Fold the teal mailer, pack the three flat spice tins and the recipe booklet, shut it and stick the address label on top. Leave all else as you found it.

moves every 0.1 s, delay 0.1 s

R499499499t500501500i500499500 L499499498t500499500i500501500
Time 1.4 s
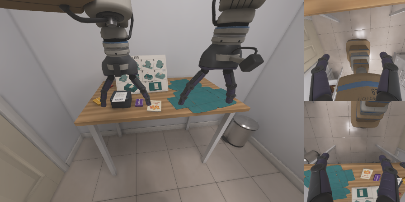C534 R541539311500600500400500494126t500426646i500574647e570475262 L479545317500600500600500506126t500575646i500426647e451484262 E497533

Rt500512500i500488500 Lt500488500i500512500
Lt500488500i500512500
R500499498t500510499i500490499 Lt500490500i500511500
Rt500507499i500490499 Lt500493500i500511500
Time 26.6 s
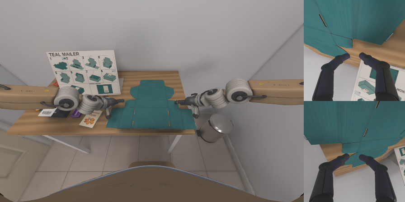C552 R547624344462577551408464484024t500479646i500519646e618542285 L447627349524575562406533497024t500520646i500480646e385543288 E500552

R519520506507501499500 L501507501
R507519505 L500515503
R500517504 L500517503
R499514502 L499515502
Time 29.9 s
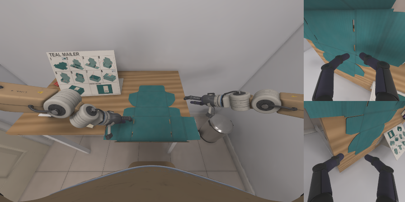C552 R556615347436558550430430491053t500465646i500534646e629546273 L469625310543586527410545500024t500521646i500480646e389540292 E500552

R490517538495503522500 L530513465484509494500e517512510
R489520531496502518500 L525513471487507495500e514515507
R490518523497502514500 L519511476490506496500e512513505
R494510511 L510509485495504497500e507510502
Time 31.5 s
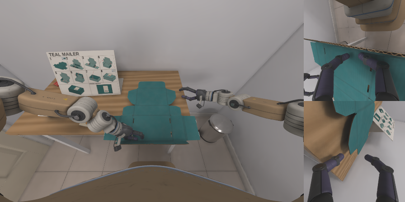C552 R552623364421538548457410500053t500465646i500534646e614562282 L482635294553585500415553501021t500518645i500480646e395549294 E500552

Lt500507502
hold
Lt500507502
R498498498
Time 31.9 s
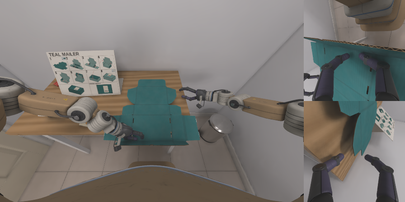C552 R552623364421538548457410500053t500465646i500534646e614562282 L482635294553585500415553501023t500520645i500480646e395549294 E500552

R497498498 Lt500506502
hold
hold
Lt500505502
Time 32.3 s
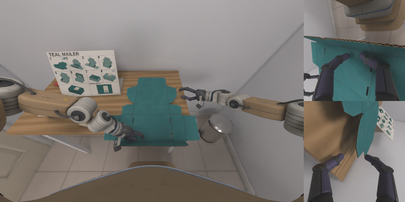C552 R551623364421538548457410500053t500465646i500534646e614561282 L482635294553585500415553501024t500521646i500480646e395549294 E500552

hold
R496498499
R490499499 Lt500504501
R482500499500501501500
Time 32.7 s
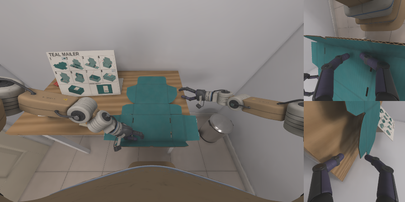C552 R550623364421538548457410500053t500465646i500534646e614562282 L482635294553585500415553501025t500522647i500480646e395549294 E500552

R474500499
R471498499
R473498499 Lt500503501
R475497498502498498500e487498510 L499499499
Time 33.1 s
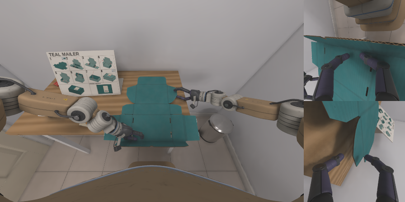C552 R540623364421537549458409501053t500465646i500534646e610564284 L482635294553585500415553501024t500521646i500480646e395549294 E500552

R476496498505494495500 L500497499
R480495499507493495500 L500495500
R490498499504496497500 L500494500t500503500
L502491502500498500500t500501500
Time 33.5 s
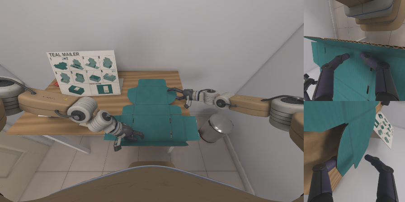C552 R531623364420538546453412492053t500465646i500534646e606562288 L482634294553585500415553501027t500523647i500480646e396548294 E500552

R500497498 L504486505500496499500t500498499
L508486511500491497500t500497499
L512493517501483495500t500497499
L516498522502477494500
